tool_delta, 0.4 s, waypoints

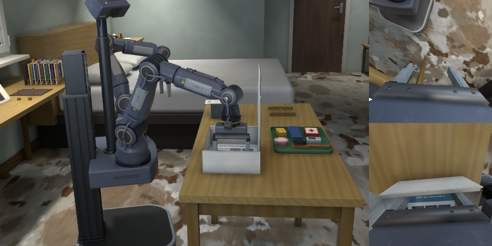R 148 584 1463, 0 100 0, -99 0 14, 100. L -126 549 2342, 0 100 -1, -44 1 90, 89. Base. Camera 643, -1 30 96, 100 4 0

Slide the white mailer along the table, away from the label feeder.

R551500500500500500500 L500500500 B500500500
